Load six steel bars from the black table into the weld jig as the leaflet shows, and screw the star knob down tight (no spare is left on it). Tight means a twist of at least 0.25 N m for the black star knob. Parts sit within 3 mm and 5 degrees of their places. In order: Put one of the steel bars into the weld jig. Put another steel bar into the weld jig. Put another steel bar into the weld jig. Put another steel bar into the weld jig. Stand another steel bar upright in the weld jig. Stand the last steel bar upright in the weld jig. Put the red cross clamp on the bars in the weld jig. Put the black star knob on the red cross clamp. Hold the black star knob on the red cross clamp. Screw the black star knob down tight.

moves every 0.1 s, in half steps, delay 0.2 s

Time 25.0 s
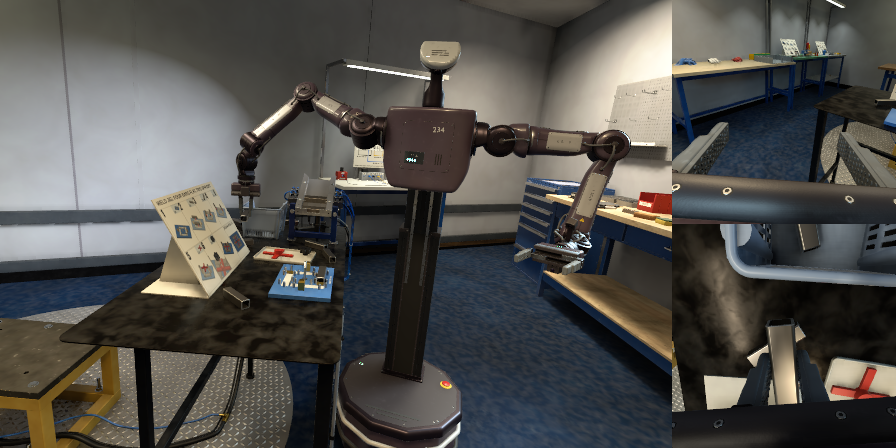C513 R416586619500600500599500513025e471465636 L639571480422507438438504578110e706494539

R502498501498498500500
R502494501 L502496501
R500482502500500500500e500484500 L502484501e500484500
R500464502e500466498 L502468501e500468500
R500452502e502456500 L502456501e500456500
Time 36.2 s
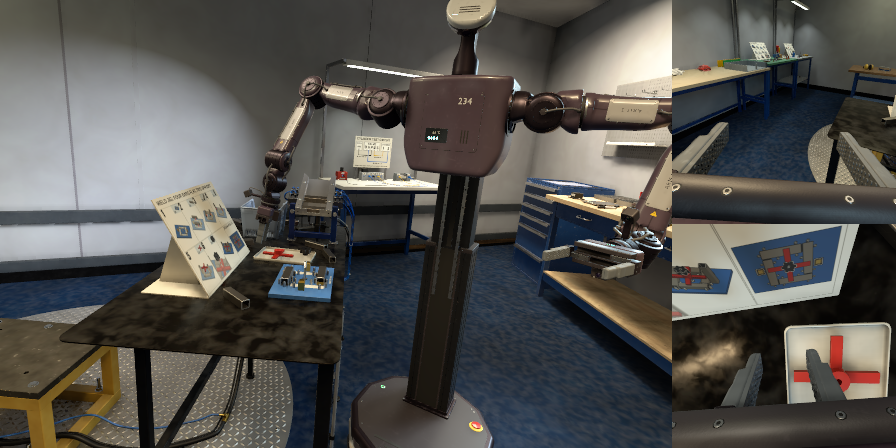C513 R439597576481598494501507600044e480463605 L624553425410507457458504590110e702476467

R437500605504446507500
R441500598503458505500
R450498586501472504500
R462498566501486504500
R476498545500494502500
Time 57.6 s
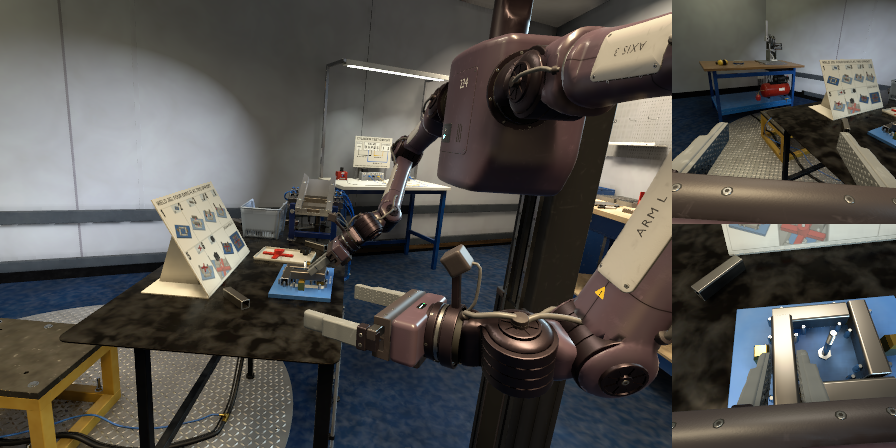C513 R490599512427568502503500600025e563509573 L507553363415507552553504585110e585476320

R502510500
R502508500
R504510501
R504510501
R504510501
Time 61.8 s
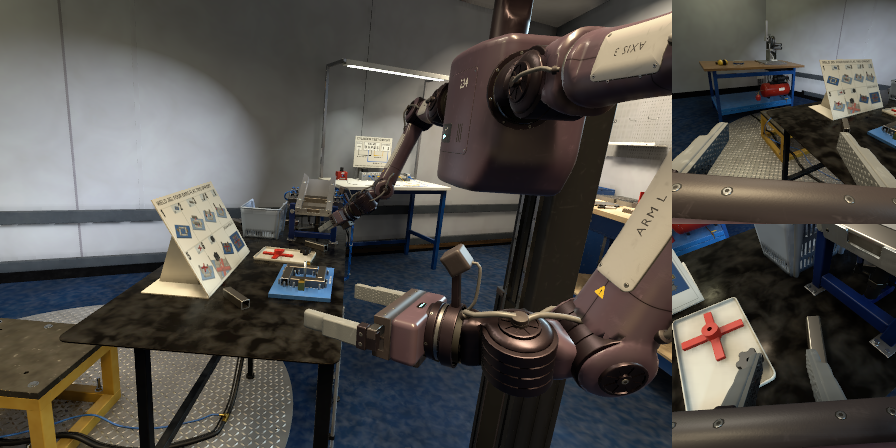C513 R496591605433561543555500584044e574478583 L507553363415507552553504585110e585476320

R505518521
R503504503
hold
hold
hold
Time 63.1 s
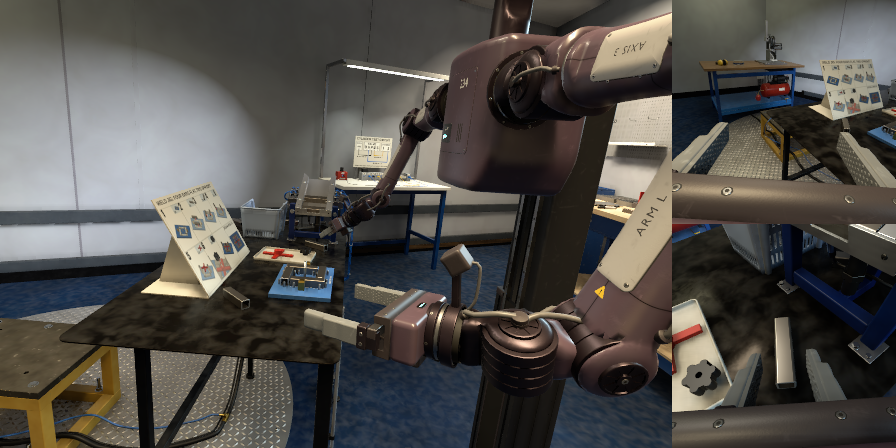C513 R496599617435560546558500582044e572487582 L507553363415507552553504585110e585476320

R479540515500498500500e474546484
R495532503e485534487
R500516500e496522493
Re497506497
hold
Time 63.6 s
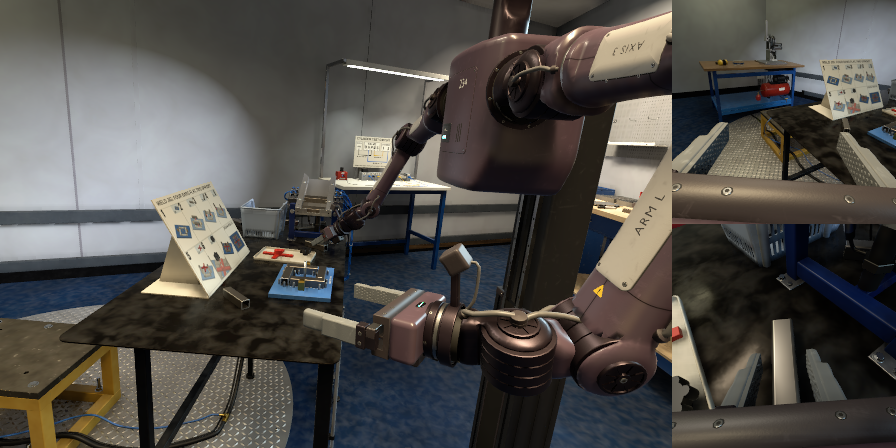C513 R488610622434560545557500582044e567500578 L507553364415507552553505585110e585476320

hold
hold
hold
R502498500500500500460
R502498500500500500460
R501498498500500500460
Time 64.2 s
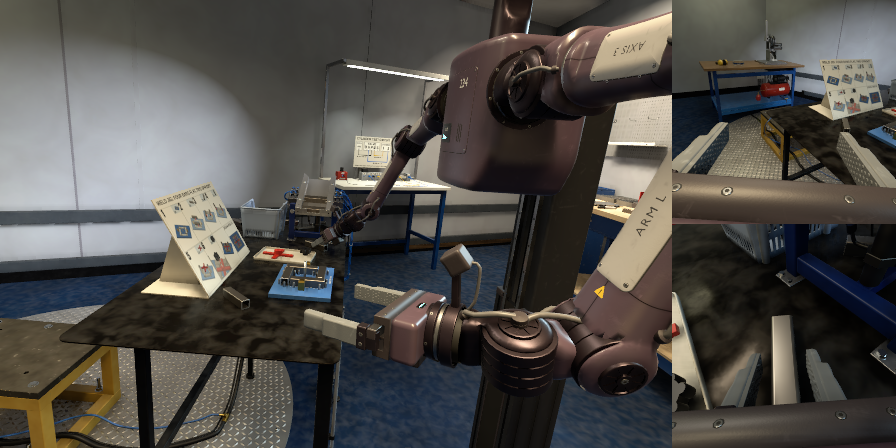C513 R489611622435560545557500582044e566501578 L507553363415507552553504585110e585476320

hold
R502498500500500500467
hold
R502486500
R501464498499502502500
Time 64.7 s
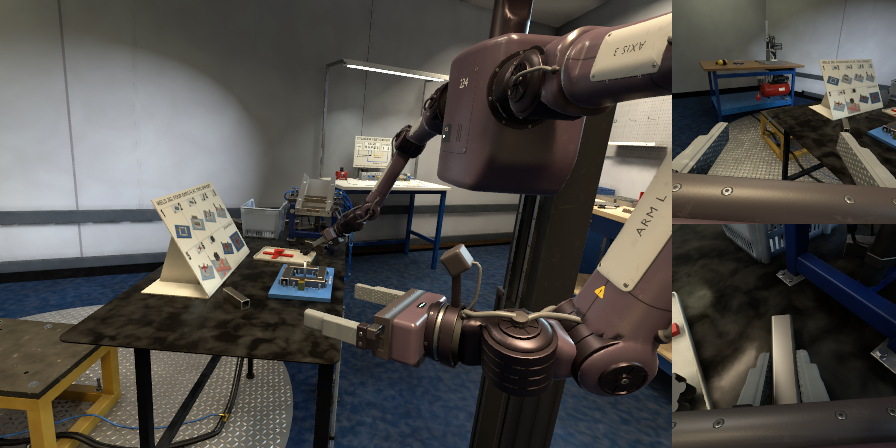C513 R489611622435561545557500582025e566500578 L507553363415507552553504585110e585476320

R501448485487514505500
R502448458470532511500
R501454436457546516500
R503462425449552518500
R502468423444554517500
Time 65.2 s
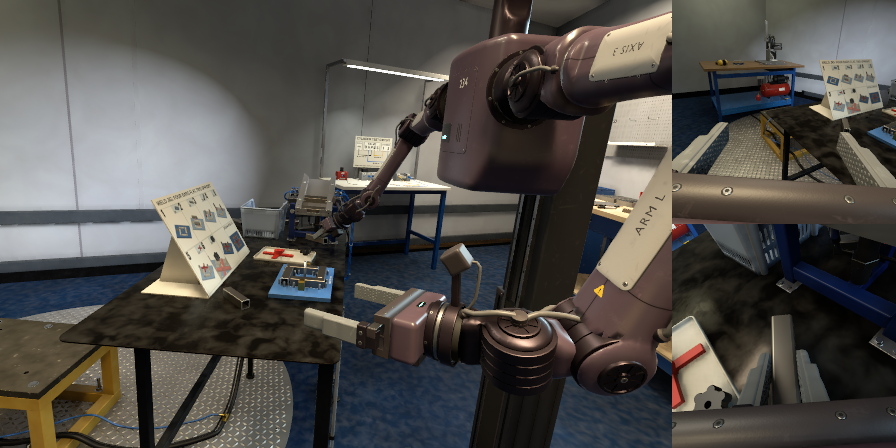C513 R489601616439564546569516570025e569491581 L507553364415507552553505585110e585476320

R502472421443556518500
R502474421445556519500
R500476420445556519500
R500476420443556520500
R500476420443556518500
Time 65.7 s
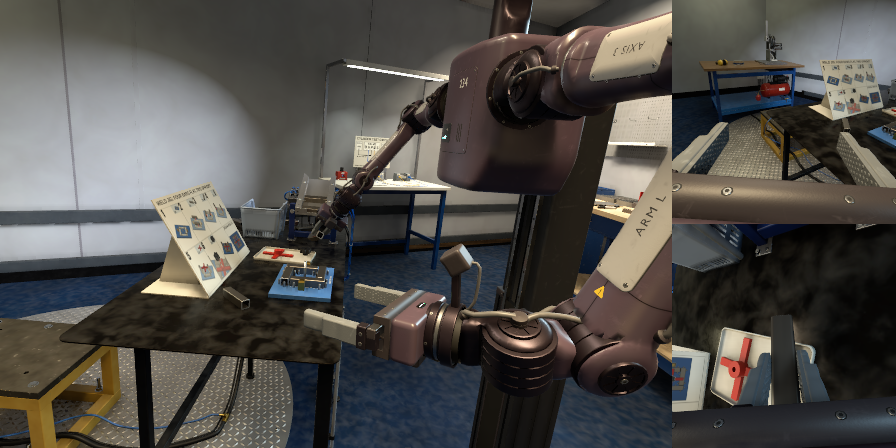C513 R489593595449577538585551510025e572480583 L507553363415507552553504585110e585476320

R502478419444556517500
R499478418445556519500
R497480418443558520500
R498482420443556518500
R498482420444556517500
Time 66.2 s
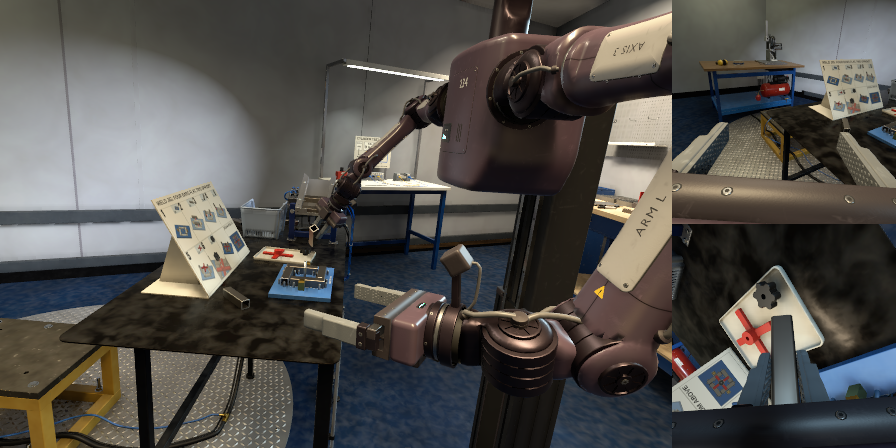C513 R489587572451584521561551439025e573475583 L507553363415507552553504585110e585476320

R498482420445556519500
R499486424447554519500
R498494431450550516500
R498508447462536513500
R499526471479520507500
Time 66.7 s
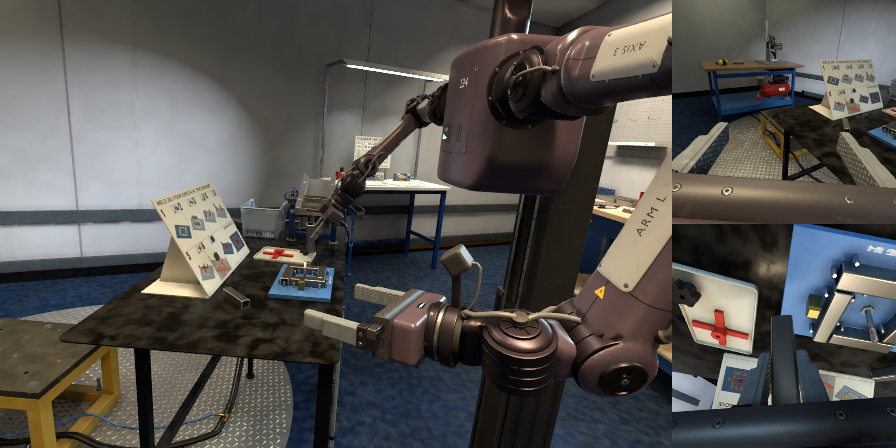C513 R488584551443582505511514402025e574475583 L507553363415507552553504585110e585476320

R502528491493508504500
R501514498
hold
R504496501500500500500
R504496499
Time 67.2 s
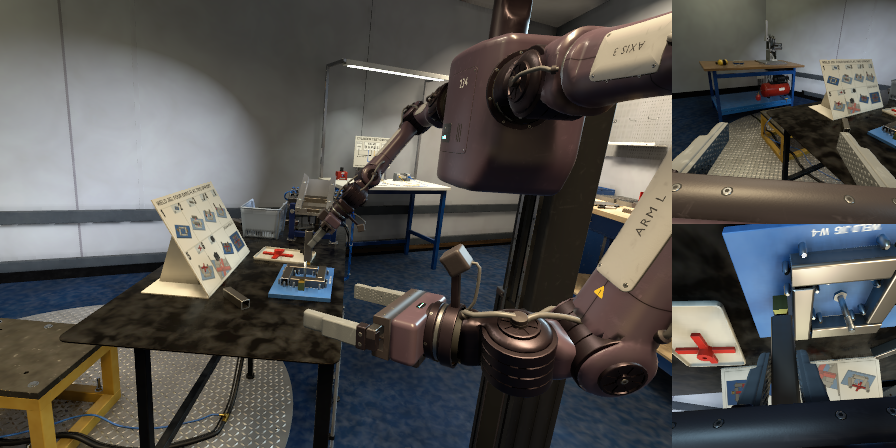C513 R487589545440580502497500400025e571480583 L507553363415507552553504585110e585476320

R502498500
hold
R502500501
R502504501
R502508501
R502508500
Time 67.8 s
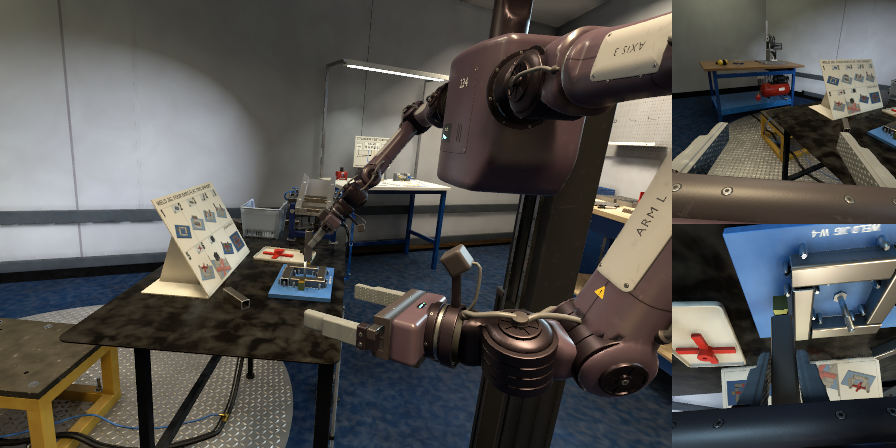C513 R487589545440580502497500400025e571480583 L507553363415507552553504585110e585476320

R502508500
R502510500
R502510500
R504508499
R504508499
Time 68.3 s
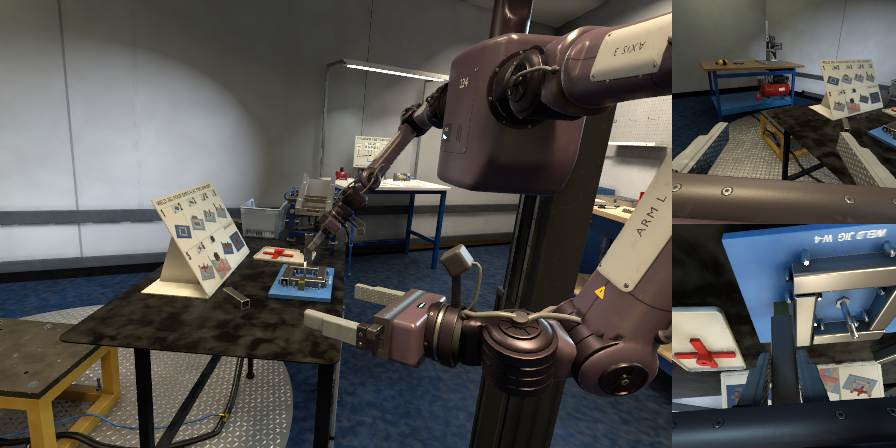C513 R487592545440580502497500400025e571483582 L507553363415507552553504585110e585476320

R502508500
R502510501
R502510501
R502508500
R502508500
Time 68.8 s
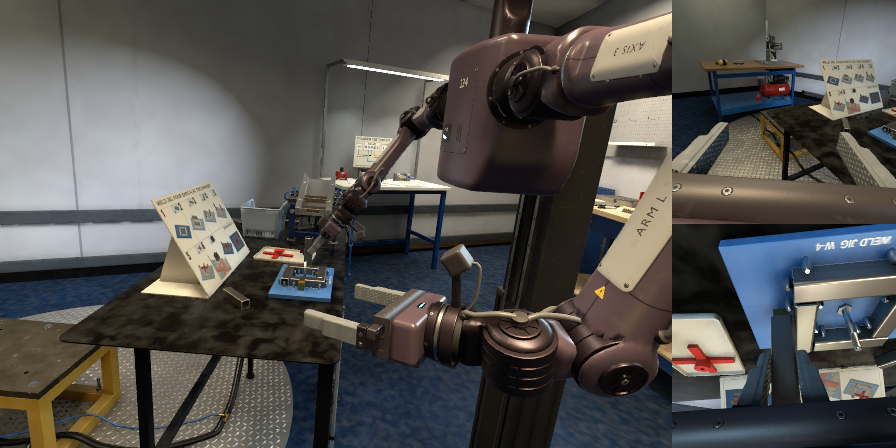C513 R487595545440580502497500400025e570485582 L507553363415507552553504585110e585476320

R502508500
R502508500
hold
hold
R502500501500500500519
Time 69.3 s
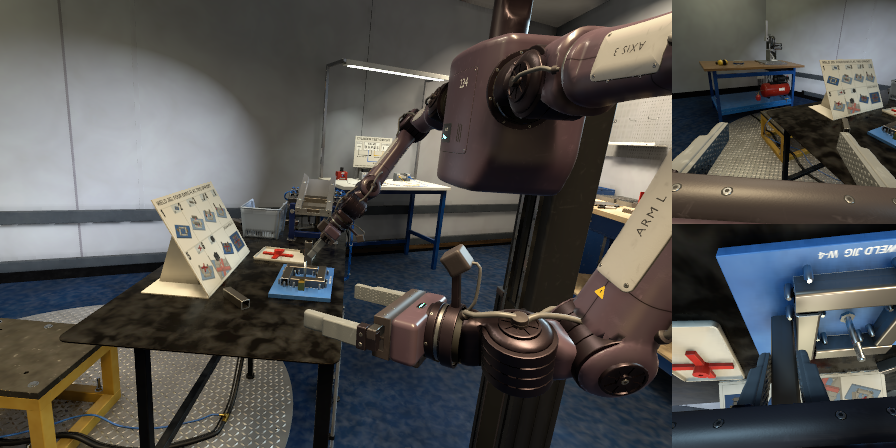C513 R487598545440580502497500400025e569487582 L507553363415507552553504585110e585476320

hold
hold
hold
hold
hold
R504494499
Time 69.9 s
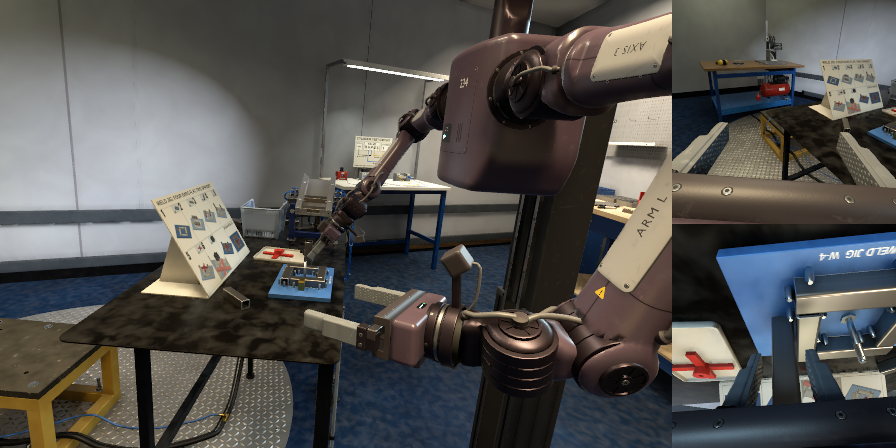C513 R487598545440580502497500400044e569487582 L507553363415507552553504585110e585476320

R518474498
R532452497
R543430492
R538422479
R499440443506496499500
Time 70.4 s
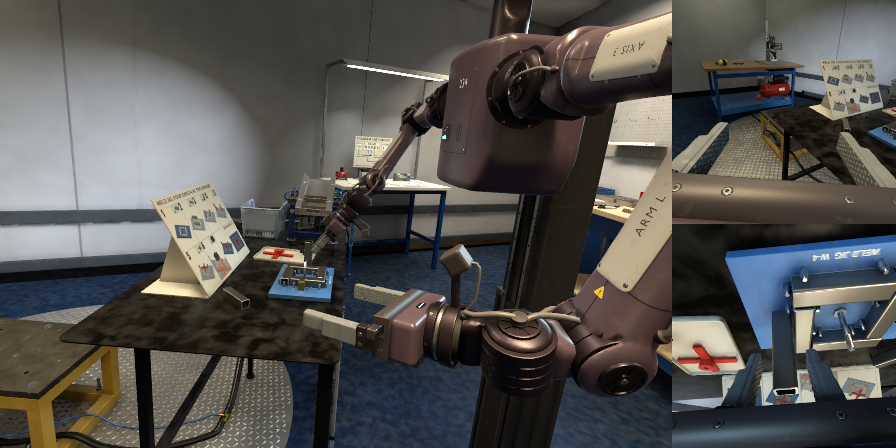C513 R492591545440580502497500400044e571482582 L507553363415507552553504585110e585476320

R456462410512488499500
R435480398526476498500
R431492401540466497500e422612473
R435500408552454494500e405608457
R441502417560446492500
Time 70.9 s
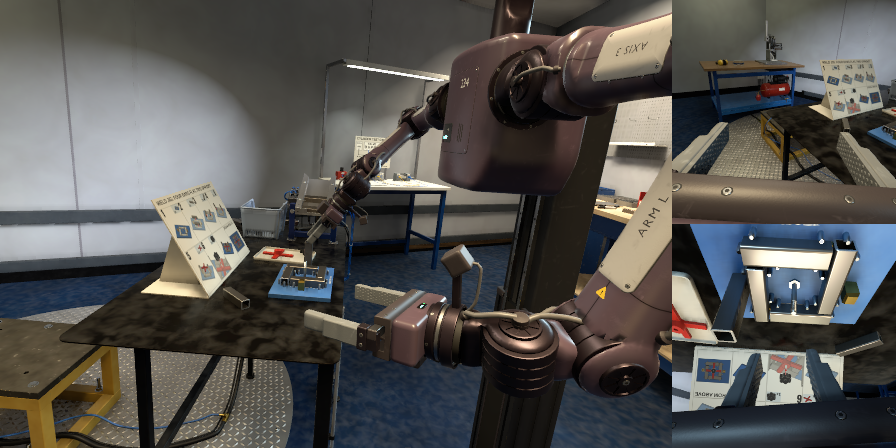C513 R485579525440580506510515402044e568485582 L507553363415507552553504585110e585476320

R450508429563446489500
R457510440563446487500
R463510447564446483500
R466512452563446479500
R467514454562446475500e426536402
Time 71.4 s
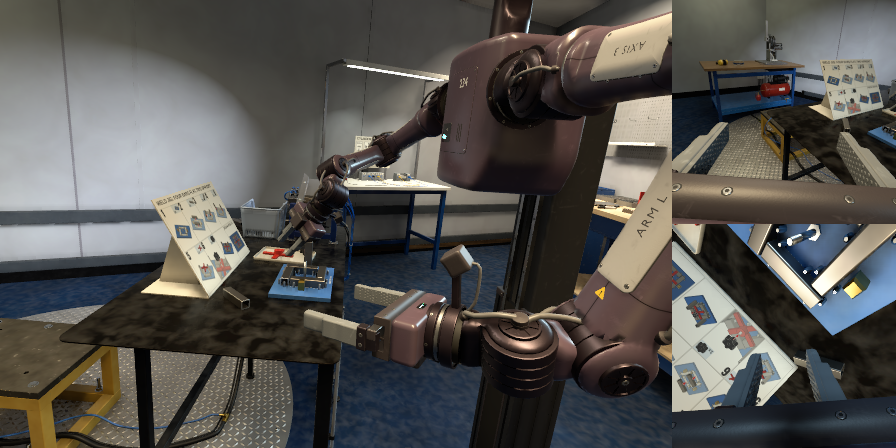C513 R470581505441578521556559442044e544509565 L507553363415507552553504585110e585476320

R468516458562448475500e440532401
R470516460561450473500e461542404
R474520461561450469500e478540409
R474524461558450466500e480526414
R472528461557452464500e472510418
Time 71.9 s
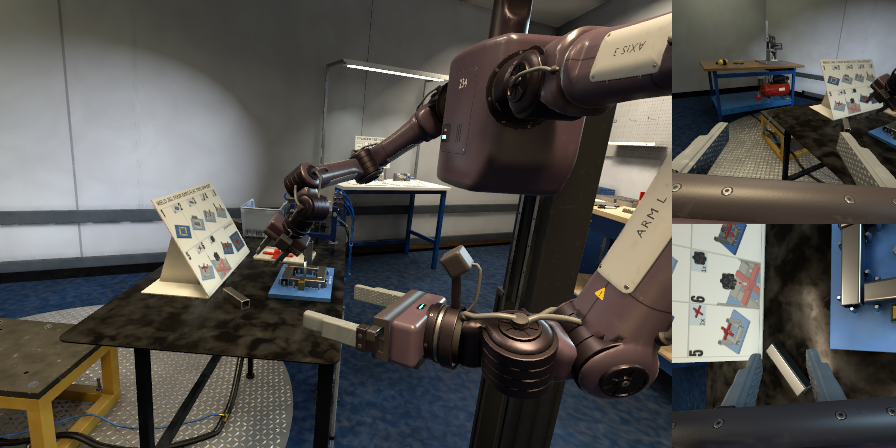C513 R460585492445574538583554515044e527521540 L507553363415507552553504585110e585476320

R472534459553454465500e469494419
R472540459546460469500e464478416
R475542465532472478500e469474423
R479534474518486488500
R491518490505494495500
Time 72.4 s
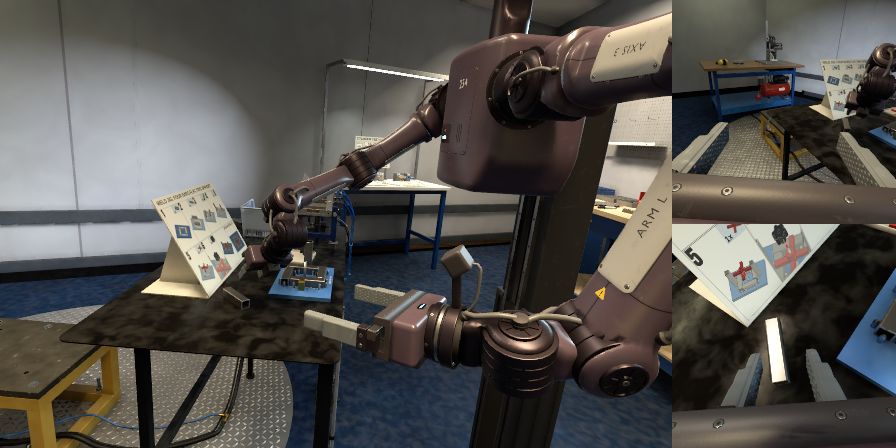C513 R452595480449569552575506566044e520523516 L507553363415507552553504585110e585476320

R500506500
hold
hold
hold
R500500502
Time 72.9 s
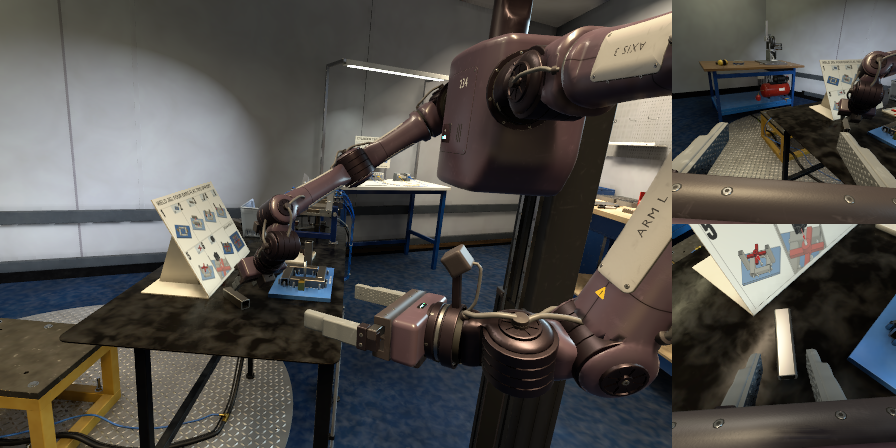C513 R450599478450568553572500569044e517520508 L507553363415507552553504585110e585476320

R491510512
R480524527
R472536537500498500500
R470540538
R479538525
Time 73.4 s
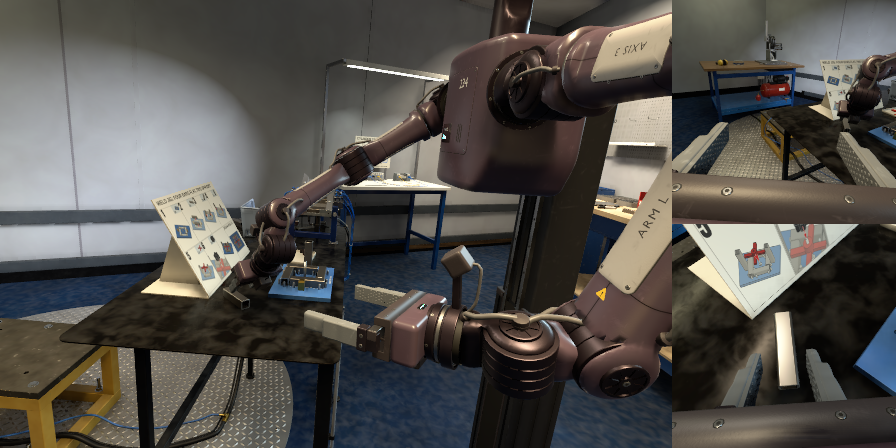C513 R446603481450568553572500569044e516519508 L507553363415507552553504585110e585476320

R494532510
R502518501
hold
hold
hold
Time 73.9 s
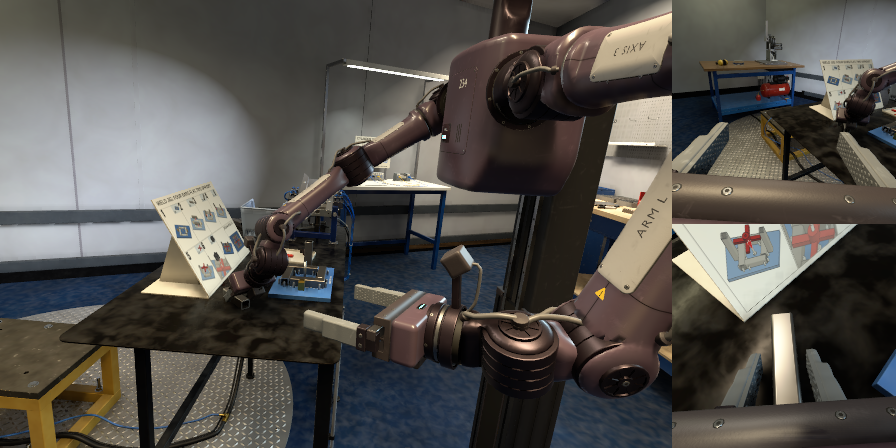C513 R442611485449568553572500570044e516519505 L507553363415507552553504585110e585476320

hold
hold
hold
R505500503
hold
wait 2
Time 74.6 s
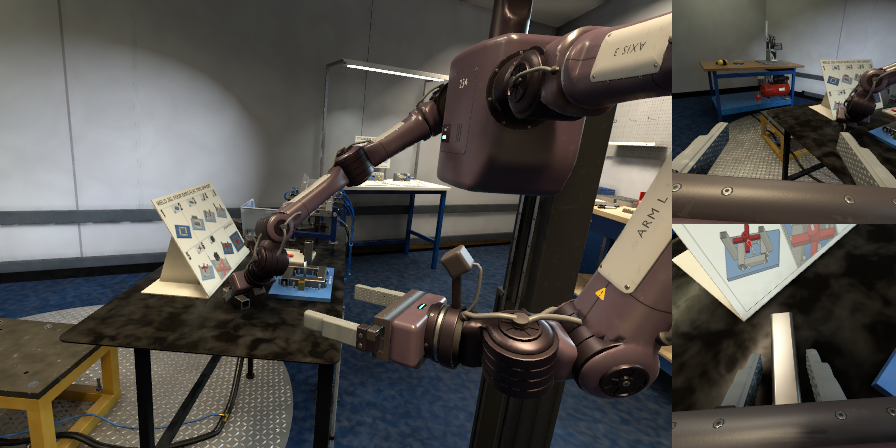C513 R443611485449568552572500570044e516519506 L507553363415507552553504585110e585476320

R502498501500500502460
R502498501500500502460
R502498501500500500460
hold
hold
R502498501500500500470
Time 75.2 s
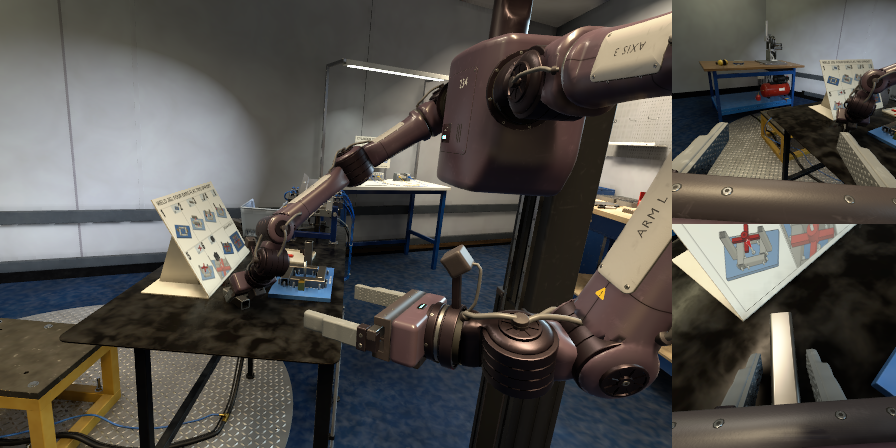C513 R443611485449568553572500570037e517519506 L507553363415507552553504585110e585476320

hold
hold
R502486501
R504462501
R507434504495504503500
R514412507488510509500
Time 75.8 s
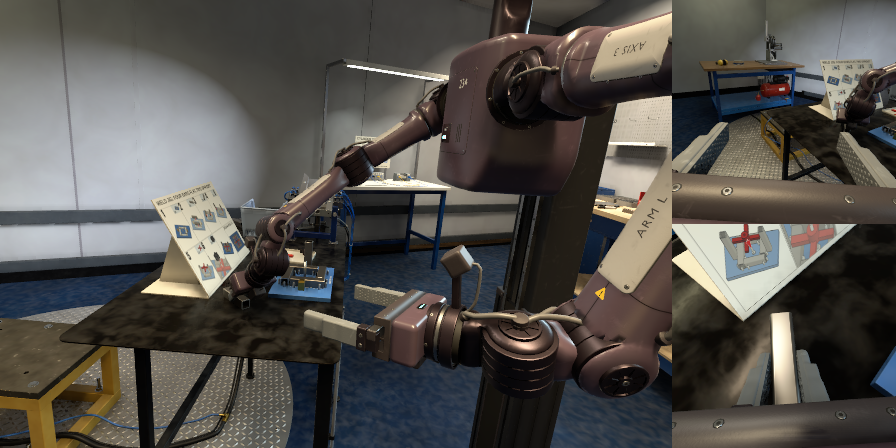C513 R443610485449568552571500570025e516519506 L507553363415507552553504585110e585476320

R524404513476522520500
R538410520460534532500
R545424526450544539500
R546444528444548540500
R547462526441548539500
